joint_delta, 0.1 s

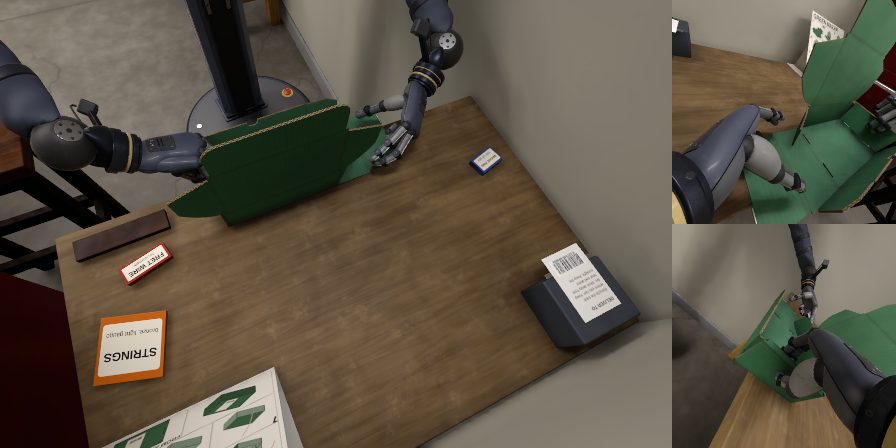R joints 56 45 -86 63 141 -49 -113, 559 -223 52, 20 24 -95, -1 97 25, 15, tips 14 35 123, 23 66 125, 5 64 124, -10 43 55, -23 42 51. L joints 36 17 -32 42 106 -51 -27, 614 90 50, -21 -82 -53, -97 26 -2, 96, tips 15 11 123, 24 -105 124, 6 -106 125, -10 -40 66, -21 -39 60. Torso joints 802. Base. Camera 957 -207 631, -32 23 -92, 48 87 5

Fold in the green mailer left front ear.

R497491500487500498496486t503532484i498482493m500484492r500500500l500500500 L475520485552498516537500t500501500i500501500m500500500r500500499l500500500 B500500500
